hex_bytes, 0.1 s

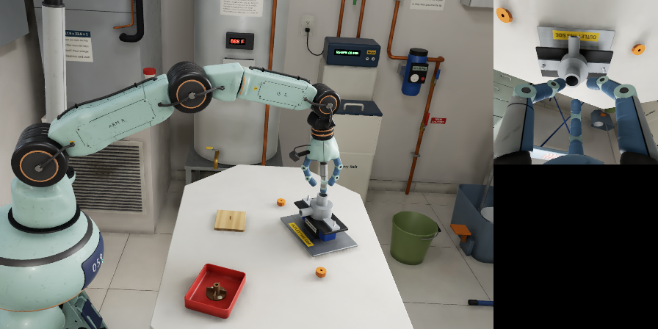R 249 644 1166, 13 99 2, 7 -3 100, 38, tips 0 -26 146, 24 14 146, -23 13 146. Base. Camera 807, 2 45 89, 100 -5 0

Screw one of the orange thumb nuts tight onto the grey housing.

8658947D57B07286FDBA7800800800800800800800800800800800800
